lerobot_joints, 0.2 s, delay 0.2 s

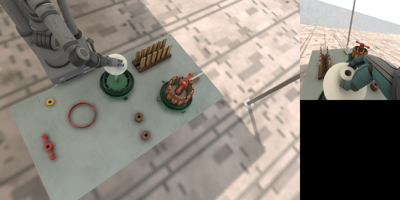R joints 44 -7 55 120 61 62 -52, 355 228 1040, -40 39 -83, 70 71 0, 34, tips 13 16 104, 20 61 105, 5 63 105. Torso joints 508. Base. Camera 821 8 1775, -25 32 -92, 56 82 13
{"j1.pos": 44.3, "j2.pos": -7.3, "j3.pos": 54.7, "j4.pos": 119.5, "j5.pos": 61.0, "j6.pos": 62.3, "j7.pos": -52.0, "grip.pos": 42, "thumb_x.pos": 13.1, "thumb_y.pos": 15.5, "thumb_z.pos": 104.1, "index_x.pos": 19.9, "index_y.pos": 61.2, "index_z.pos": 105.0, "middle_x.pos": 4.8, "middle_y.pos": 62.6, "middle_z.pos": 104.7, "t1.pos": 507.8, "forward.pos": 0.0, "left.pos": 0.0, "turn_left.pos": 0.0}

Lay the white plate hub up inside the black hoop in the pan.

{"j1.pos": 42.9, "j2.pos": -1.1, "j3.pos": 56.6, "j4.pos": 124.7, "j5.pos": 60.5, "j6.pos": 52.1, "j7.pos": -58.3, "grip.pos": 24, "thumb_x.pos": 15.2, "thumb_y.pos": 33.6, "thumb_z.pos": 100.1, "index_x.pos": 19.0, "index_y.pos": 53.3, "index_z.pos": 103.3, "middle_x.pos": 4.7, "middle_y.pos": 53.9, "middle_z.pos": 102.0, "t1.pos": 507.8, "forward.pos": -0.1, "left.pos": 0.1, "turn_left.pos": 0.0}
